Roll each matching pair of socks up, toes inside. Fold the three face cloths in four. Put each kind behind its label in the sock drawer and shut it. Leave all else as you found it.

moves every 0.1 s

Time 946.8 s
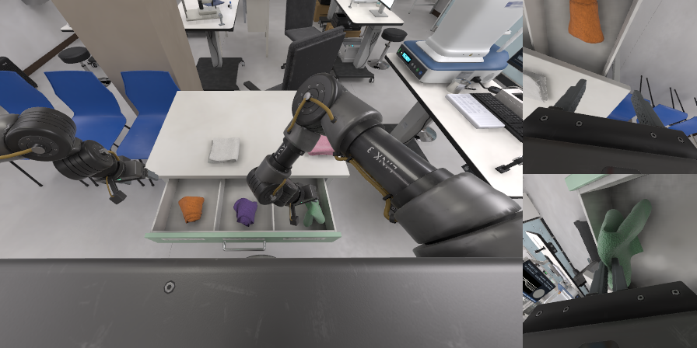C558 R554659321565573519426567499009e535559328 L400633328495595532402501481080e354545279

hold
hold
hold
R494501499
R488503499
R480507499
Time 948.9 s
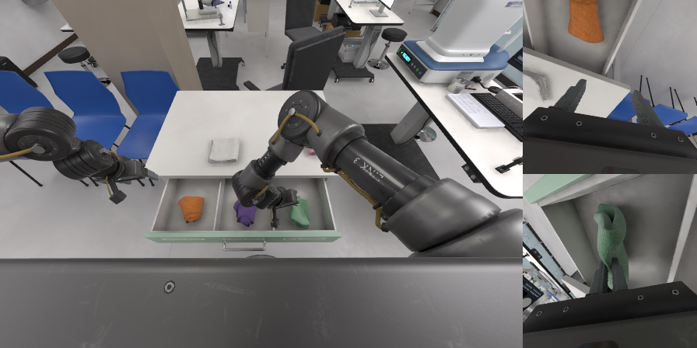C558 R537669321557580518419558499009e528565324 L400633328494595532402501481080e354545279

R496514501500500511500e527508510
R496515502500500513500
R496515502500500513500
R495514501501500514500e529508508
R494513501500500513500e535511508
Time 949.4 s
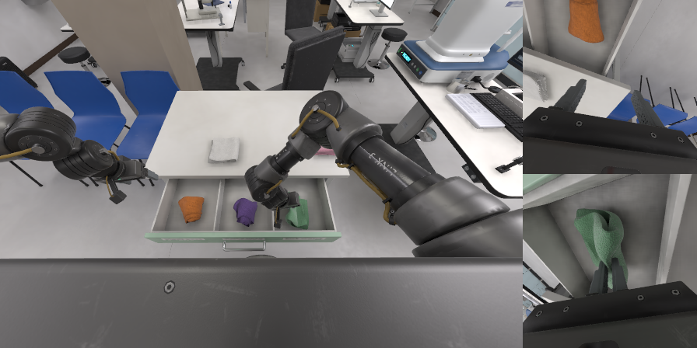C558 R535675321541589518409542499009e540568329 L400633327494595532402500481080e354545279

R495513501500500513500
R496513501500500513500
R497513500500500514500e536510504
R497512500500500513500e542514503
R498510500500499511500e539517500
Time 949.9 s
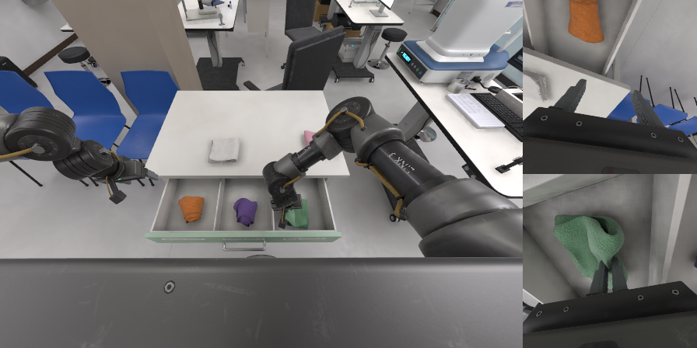C558 R533682322519597518402520499009e557574331 L400632328494595532402501481080e354545279

R499508500500500508500e530515498
R500505500500500505500
hold
hold
hold
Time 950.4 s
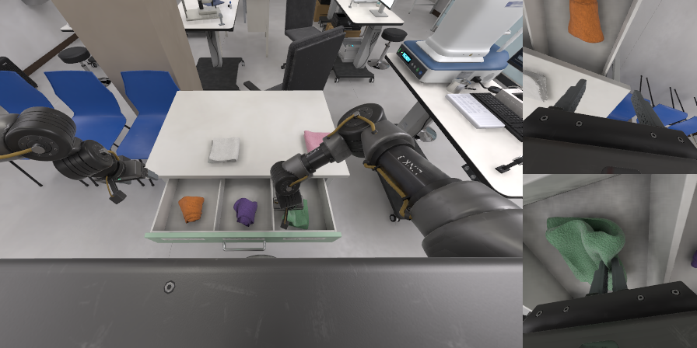C558 R532683322513597518401514498009e566577331 L400633328494595532402501481080e354545279

hold
R497498500500500501500
R492497500500500503500e505503499
R490497500500500504500e509507498
R492498500499500504510e512507498
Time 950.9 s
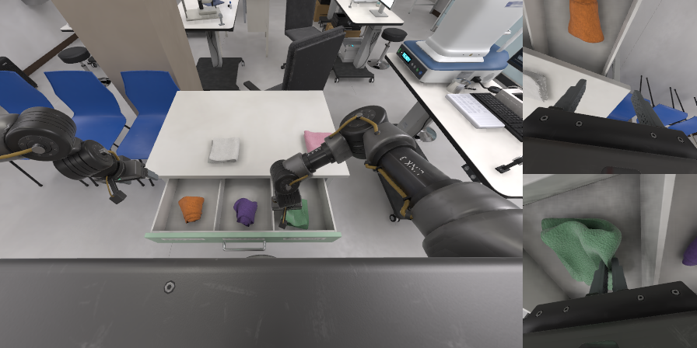C558 R530682322510598518401511498009e567578331 L400633328494595532402501481080e354545279

R496499500499500503507
hold
hold
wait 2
R500500500501500500508
hold
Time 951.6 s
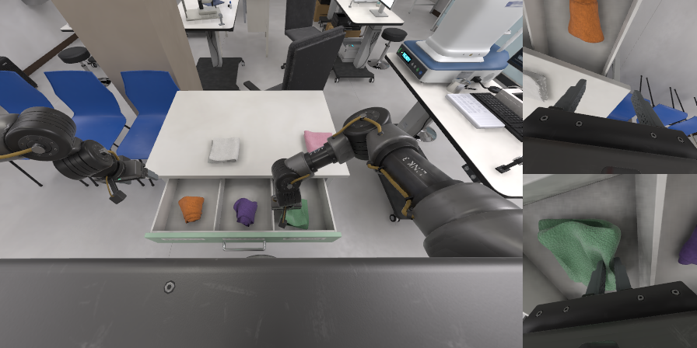C558 R529682322508598517400509498016e569579331 L400633328494595532402500481080e354545279

R500500499500500500500
hold
R500500500500500500508
hold
R500500500500500500504
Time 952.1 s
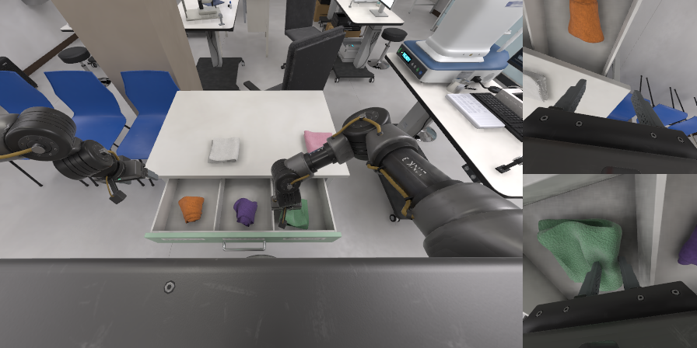C558 R529682322508598518400509498032e569579330 L400633328494595532402500481080e354545279

hold
hold
hold
R501493500
R501484501
R501474501501500500500
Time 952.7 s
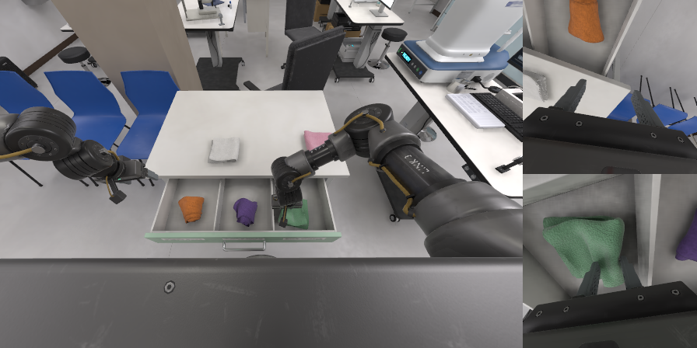C558 R529678322508598518400509498036e569577331 L400633327494595532402500481080e354545279

R501468501
R504464502502500500500
R507463504503500500503e503467507
R509464505503499499500e497458507
R511465508502499498504e496455505
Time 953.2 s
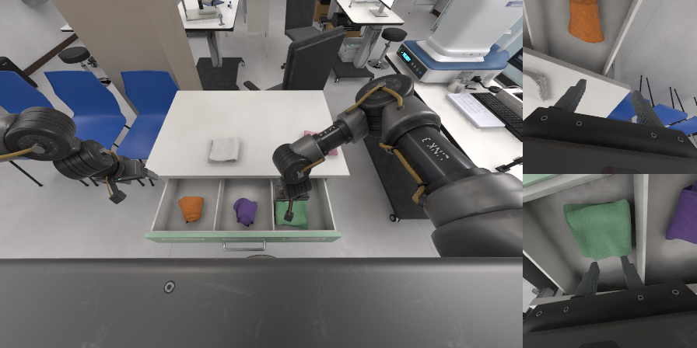C558 R532661324508597522400509498043e570563334 L400632328494595532402500481080e353545279

R512466511502500497500
R514469513502500496500
R512474512 L500499500
R510481510501500498500e502476499
R506490506
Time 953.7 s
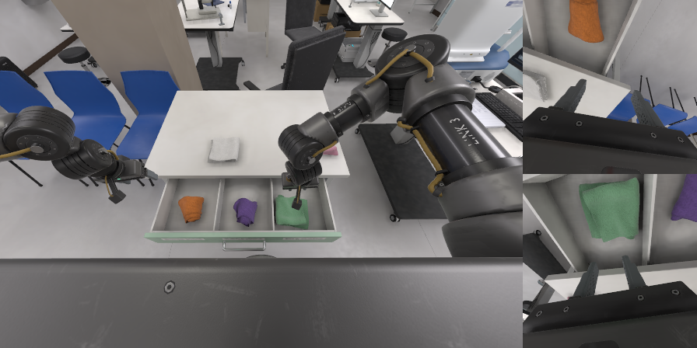C558 R537647329512596525401513498043e571546335 L400632327494595532402500481080e353544279

R502496503500500499503
hold
hold
hold
hold
hold
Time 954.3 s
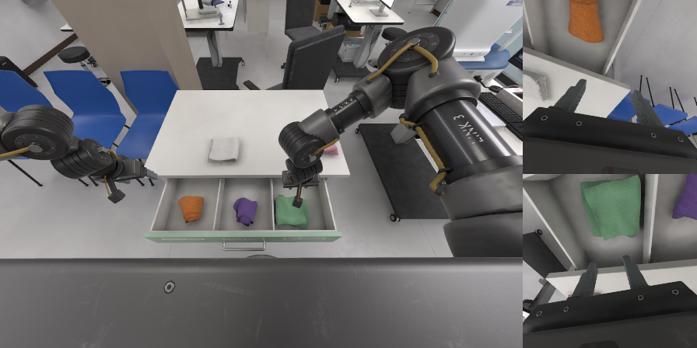C558 R537647330513596524401514498046e571544335 L400631327494595532402500481080e353544279

R493498506500500501500
R486496514500500503500
R477494524500501505500
R471493530500501506500
R466493534500501506500
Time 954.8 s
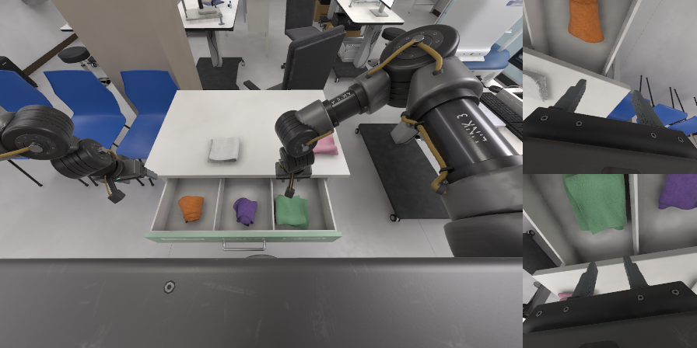C558 R529645338508597524400508499046e571543335 L400631328494595532402500481080e353544279

R465493534500500506500
R464495534500500507500
R465496532501500507503e487500500
R465498532501501507500
R464499532501501507500
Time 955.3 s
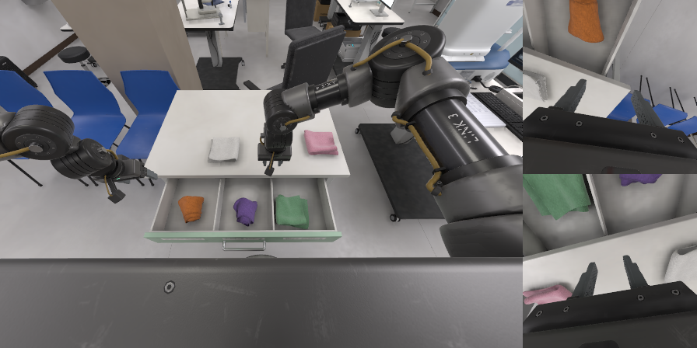C558 R511642354498597524400498500049e565543335 L400631328494595532402500481080e353544279

R463501531500500507500
R461501531500500506500
R461503531501500506500
R460504530501500506500
R460506529501500506500
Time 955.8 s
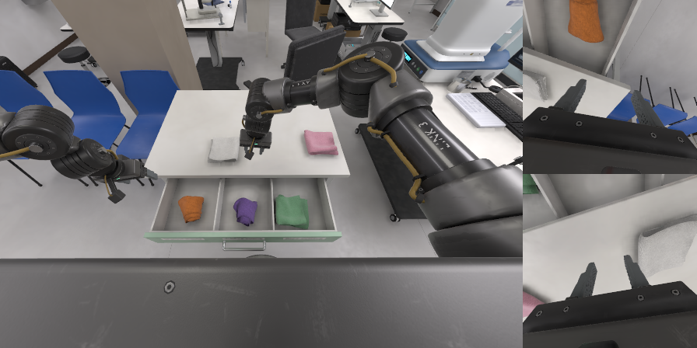C558 R492643370488596524401487500049e552549333 L400632327494595532402500481080e353544279

R461507529501500506500
R464509528501500506500
R467511526500500505500
R474514520500500504500
R482515513
